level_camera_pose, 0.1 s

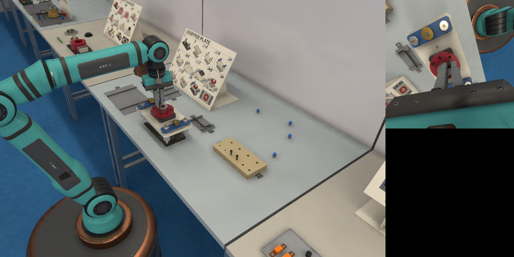R -140 671 1091, 0 100 0, -91 0 -41, 9. Base. Camera 1700, 0 59 80, 100 1 0
R465668523500600500409500459009 B500500500

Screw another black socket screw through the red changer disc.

R465670523500600500409500459008
